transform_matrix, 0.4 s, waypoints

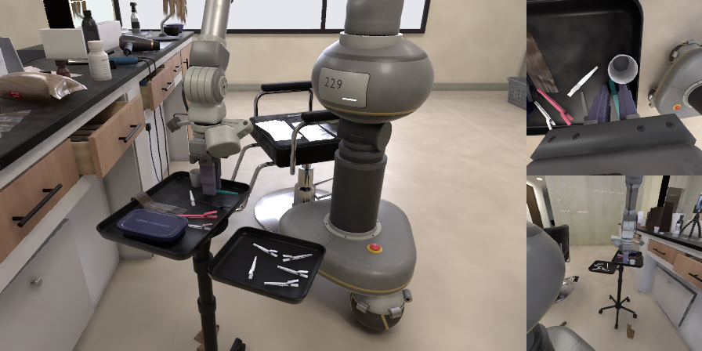R 555 -66 604, 0 0 -100, -89 -45 0, 19. Camera 1016 514 993, -66 -61 -44, -68 74 0
matrix: 0.451 -0.892 0.002 0.555 -0.892 -0.451 -0.001 -0.066 0.002 -0.001 -1.000 0.604; gripper: 0.019

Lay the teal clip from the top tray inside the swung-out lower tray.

matrix: 0.451 -0.892 0.003 0.555 -0.892 -0.451 -0.001 -0.066 0.003 -0.002 -1.000 0.603; gripper: 0.005
